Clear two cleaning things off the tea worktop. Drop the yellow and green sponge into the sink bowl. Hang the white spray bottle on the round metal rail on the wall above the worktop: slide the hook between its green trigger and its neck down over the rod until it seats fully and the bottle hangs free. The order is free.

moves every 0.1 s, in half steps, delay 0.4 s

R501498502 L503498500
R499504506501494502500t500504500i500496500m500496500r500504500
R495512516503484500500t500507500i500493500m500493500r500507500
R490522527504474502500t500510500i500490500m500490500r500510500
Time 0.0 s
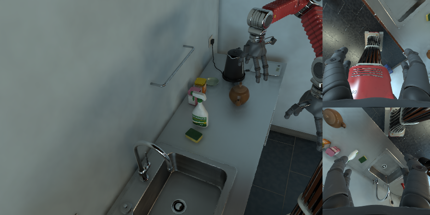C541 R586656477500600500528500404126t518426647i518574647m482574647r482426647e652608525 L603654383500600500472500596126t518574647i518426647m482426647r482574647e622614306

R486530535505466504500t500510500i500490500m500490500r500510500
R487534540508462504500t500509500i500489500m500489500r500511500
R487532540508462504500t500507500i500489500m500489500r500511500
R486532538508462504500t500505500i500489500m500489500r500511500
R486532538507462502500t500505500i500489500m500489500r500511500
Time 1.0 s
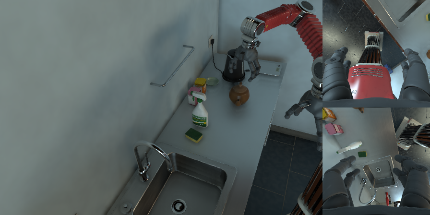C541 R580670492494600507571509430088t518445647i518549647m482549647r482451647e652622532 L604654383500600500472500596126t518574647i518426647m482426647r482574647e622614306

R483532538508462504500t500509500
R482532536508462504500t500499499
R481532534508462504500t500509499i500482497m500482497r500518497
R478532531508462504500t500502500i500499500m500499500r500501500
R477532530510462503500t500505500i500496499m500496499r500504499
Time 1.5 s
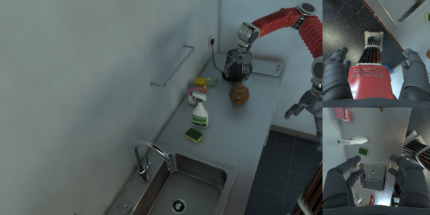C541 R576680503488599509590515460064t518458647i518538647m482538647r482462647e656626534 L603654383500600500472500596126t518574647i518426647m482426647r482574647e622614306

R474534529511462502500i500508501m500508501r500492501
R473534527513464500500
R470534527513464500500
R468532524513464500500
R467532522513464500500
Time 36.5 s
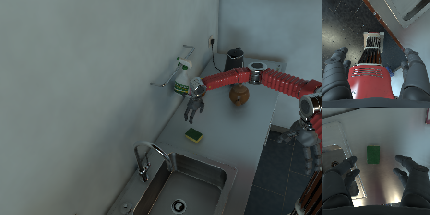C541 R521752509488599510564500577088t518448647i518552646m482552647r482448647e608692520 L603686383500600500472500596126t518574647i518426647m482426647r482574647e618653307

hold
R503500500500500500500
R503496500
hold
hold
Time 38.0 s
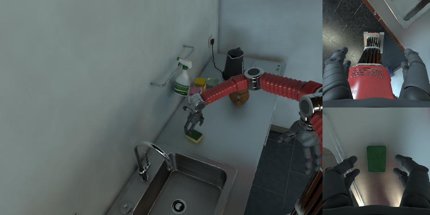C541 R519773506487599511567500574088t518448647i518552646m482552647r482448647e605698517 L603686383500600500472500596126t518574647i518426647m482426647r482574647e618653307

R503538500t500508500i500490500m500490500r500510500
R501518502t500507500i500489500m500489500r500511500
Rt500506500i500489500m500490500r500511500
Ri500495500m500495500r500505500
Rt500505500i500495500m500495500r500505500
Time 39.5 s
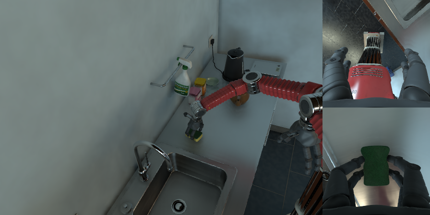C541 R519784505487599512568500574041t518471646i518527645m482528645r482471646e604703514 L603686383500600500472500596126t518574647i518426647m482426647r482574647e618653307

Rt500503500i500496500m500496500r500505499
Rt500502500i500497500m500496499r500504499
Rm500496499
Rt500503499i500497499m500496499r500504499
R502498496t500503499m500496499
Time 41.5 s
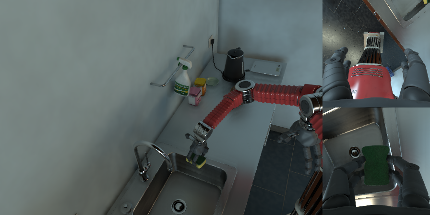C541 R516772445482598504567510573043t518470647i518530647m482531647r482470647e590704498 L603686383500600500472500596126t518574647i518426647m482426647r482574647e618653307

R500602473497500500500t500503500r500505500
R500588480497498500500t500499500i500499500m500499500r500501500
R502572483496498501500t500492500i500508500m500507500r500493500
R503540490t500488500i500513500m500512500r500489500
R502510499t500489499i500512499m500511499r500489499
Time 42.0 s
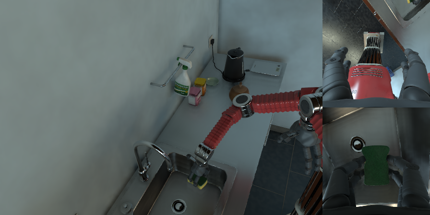C541 R515795428483598499567513573043t518470647i518530647m482531647r482470647e585715483 L603686383500600500472500596126t518574647i518426647m482426647r482574647e618653307

Rt501491499i500510499m500509499r500491499
Rt500497499i500504499m500504499r500496499
Ri500501500m500501500r500499500
Rt500501500r500501500
R502492499e496492501
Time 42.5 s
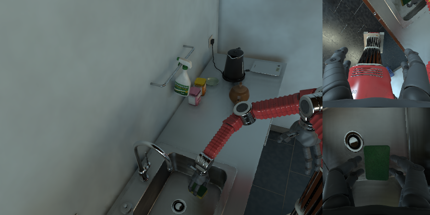C541 R515808425483598497567514573068t518457647i518542647m482542647r482458647e585722477 L603686383500600500472500596126t518574647i518426647m482426647r482574647e618653307

R506468498
R509438496
R514414495
R515398494
R517390492
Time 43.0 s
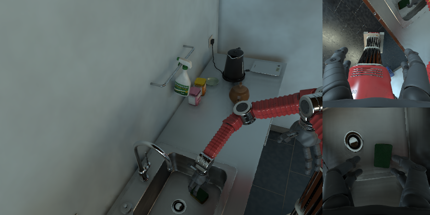C541 R516807425483598497566514573073t518456646i518544647m482544647r482456647e585721477 L603686383500600500472500596126t518574647i518426647m482426647r482574647e618653307

R516394491
R514408492
R511424494
R508454497
hold
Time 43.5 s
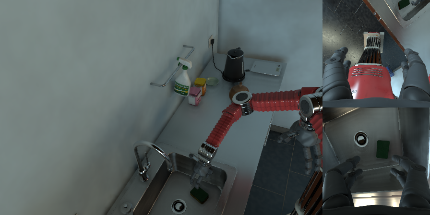C541 R519783423482598497566515573072t518456646i518544647m482544647r482456647e584712485 L603686383500600500472500596126t518574647i518426647m482426647r482574647e618653307

hold
hold
hold
hold
hold
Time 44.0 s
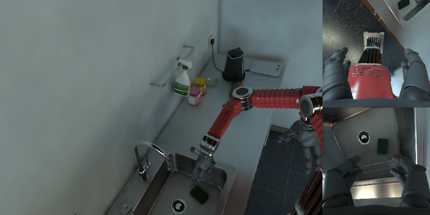C541 R521770422482598497567514573072t518456646i518544647m482544647r482456647e584706487 L603686383500600500472500596126t518574647i518426647m482426647r482574647e618653307

hold
hold
hold
hold
hold
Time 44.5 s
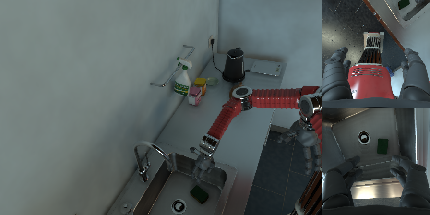C541 R521770422483598497567514573072t518456646i518544647m482544647r482456647e584706487 L603686383500600500472500596126t518574647i518426647m482426647r482574647e618653307

hold
hold
hold
hold
hold
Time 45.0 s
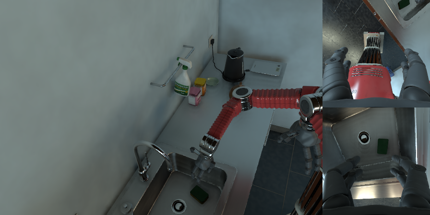C541 R521770422483598497567514573072t518456646i518544647m482544647r482456647e584706487 L603686383500600500472500596126t518574647i518426647m482426647r482574647e618653307

hold
hold
hold
hold
hold
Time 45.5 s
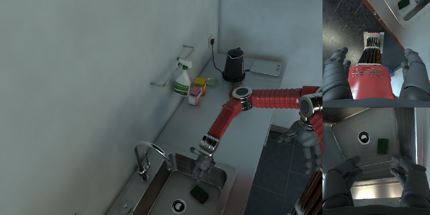C541 R521770422483598497566514573072t518456646i518544647m482544647r482456647e584706487 L603686383500600500472500596126t518574647i518426647m482426647r482574647e618653307

done
